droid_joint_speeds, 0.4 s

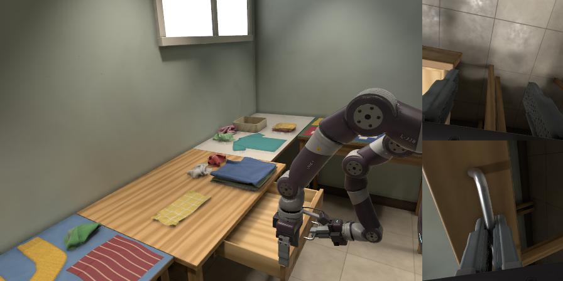R joints 7 82 38 83 -7 -93 -93, 470 -210 703, 94 1 -34, -34 -1 -94, 10. L joints -3 28 28 93 0 31 4, 458 167 893, 1 0 -100, -1 100 0, 80. Torso joints 708. Base. Camera 246 841 1485, 54 -78 -32, -84 -54 -7

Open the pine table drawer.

[-0.02, -0.01, 0.01, 0.02, 0.03, -0.03, 0.02, 0.61, 0.00, -0.01, 0.00, 0.01, 0.00, 0.00, 0.00, 0.15, 0.000, 0.001, 0.000, 0.001]
